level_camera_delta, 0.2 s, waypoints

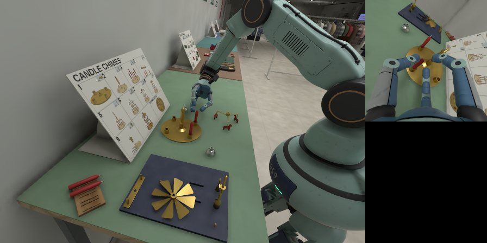R 86 336 633, -26 38 -89, -97 -9 25, 29, tips 0 -23 147, 20 11 147, -20 12 146. Base. Camera 423, 4 55 84, 100 -8 0

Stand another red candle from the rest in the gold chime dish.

R479465492509494500501i500500499m499500500 B500500500
